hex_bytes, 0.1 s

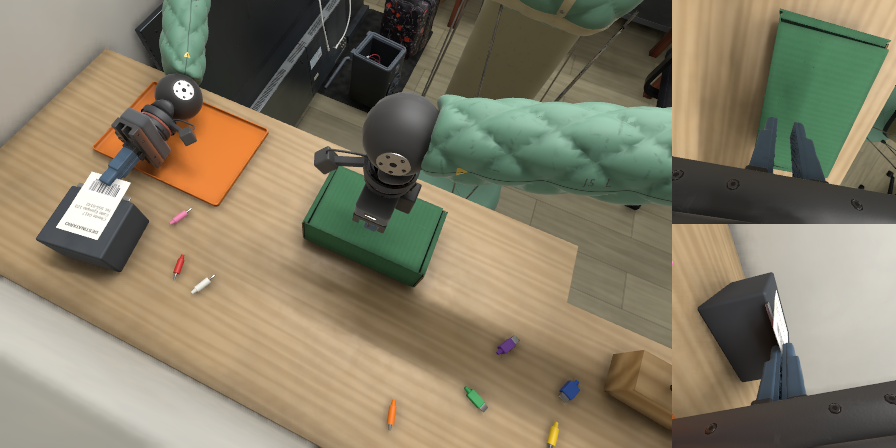R -370 599 352, -45 5 -89, -2 -100 -4, 0. L 92 536 259, 0 100 0, 41 0 91, 16. Base. Camera 677, 5 91 42, 100 -6 0

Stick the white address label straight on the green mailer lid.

7F082C79E800800800FF8800800800800800800DA2800800800
